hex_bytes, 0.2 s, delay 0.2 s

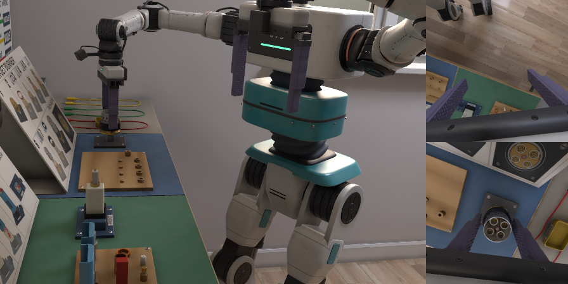R -270 405 1331, 0 100 0, -41 0 91, 66. L 112 199 882, 0 100 0, 68 0 -73, 128. Base. Camera 1323, 2 32 95, 100 -8 0

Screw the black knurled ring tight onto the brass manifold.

8008008008008017F7CB9800800800800800800000800800800
